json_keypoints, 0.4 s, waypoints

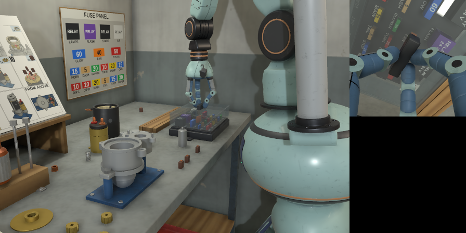R 272 -172 95, -4 2 -100, 100 -2 -4, 12, tips 0 -19 147, 10 6 144, -9 6 146. Base. Camera -97 827 329, 41 -88 -26, -91 -42 0
{"arm": {"points": [276.6, -173.4, 214.7, 255.9, -171.3, 95.5, 287.5, -171.8, 94.2], "thumb": [0.0, -18.8, 146.8], "index": [10.4, 5.5, 144.5], "middle": [-9.1, 5.9, 145.6]}, "base": [0.0, 0.0, 0.000]}

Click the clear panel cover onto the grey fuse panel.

{"arm": {"points": [276.5, -172.9, 205.9, 261.5, -170.9, 86.5, 281.5, -171.2, 85.6], "thumb": [0.0, -2.2, 138.5], "index": [8.0, -4.2, 141.0], "middle": [-4.1, -6.2, 140.3]}, "base": [-0.2, 0.0, 0.000]}
